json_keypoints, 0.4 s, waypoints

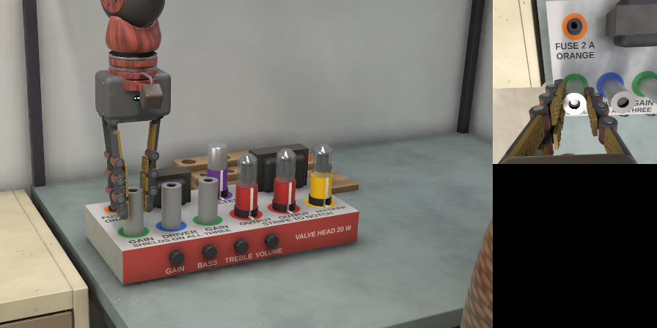R 583 343 105, 1 1 -100, -1 -100 -1, 26. Base. Camera -405 690 505, 84 -44 -32, -46 -89 3
{"arm": {"points": [581.8, 342.2, 224.9, 582.9, 366.1, 105.1, 582.6, 320.1, 104.8]}, "base": [0.0, 0.0, 0.000]}

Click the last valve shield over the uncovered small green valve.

{"arm": {"points": [583.9, 343.0, 222.2, 583.6, 371.5, 102.2, 583.2, 314.3, 102.3]}, "base": [0.0, -0.1, 0.000]}
